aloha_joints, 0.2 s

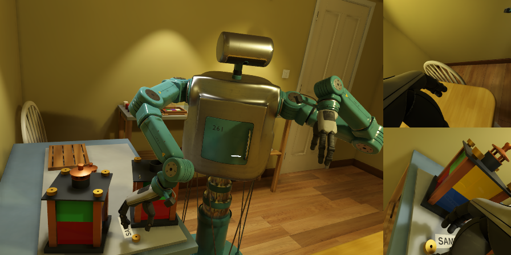R joints 98 13 -122 65 81 -91 144, 571 -226 851, -1 0 -100, -1 -100 0, 49, tips 15 15 125, 24 78 126, 7 79 125. L joints 61 65 -17 143 76 -110 58, 379 285 1100, 0 0 -100, -100 0 0, 96, tips 15 12 123, 21 -106 124, 4 -106 125. Torso joints 288. Base. Camera 1240 -11 1384, -95 -12 -29, -16 98 11
[1.072, 1.132, -0.295, 2.499, 1.323, -1.914, 1.012, 1.00, 0.015, 0.012, 0.123, 0.021, -0.106, 0.124, 0.004, -0.106, 0.125, 1.714, 0.235, -2.122, 1.133, 1.418, -1.591, 2.508, 0.51, 0.015, 0.015, 0.125, 0.024, 0.078, 0.126, 0.007, 0.079, 0.125, 0.288, 0.000, 0.000, 0.000]

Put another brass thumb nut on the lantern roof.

[1.072, 1.132, -0.295, 2.498, 1.323, -1.914, 1.012, 1.00, 0.015, 0.012, 0.123, 0.021, -0.106, 0.124, 0.004, -0.106, 0.125, 1.687, 0.227, -2.125, 1.113, 1.400, -1.572, 2.517, 0.50, 0.015, 0.015, 0.124, 0.024, 0.078, 0.126, 0.007, 0.079, 0.125, 0.288, 0.000, 0.000, 0.000]
